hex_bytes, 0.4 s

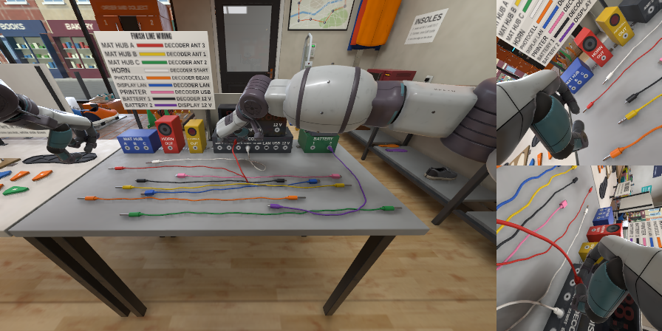R -49 281 614, 18 74 65, -98 12 13, 0, tips 24 44 133, 28 72 136, 9 56 78. L -496 245 432, -27 96 10, -1 10 -100, 5, tips 24 -40 133, 26 -77 135, 9 -54 93. Base. Head 0 33. Camera 395, 0 55 84, 100 0 0

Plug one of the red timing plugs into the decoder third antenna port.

73B8BBA1475B7FD739FFC800800800800800800800800800800800800800800800F39800800800800800800800800800800800800800800
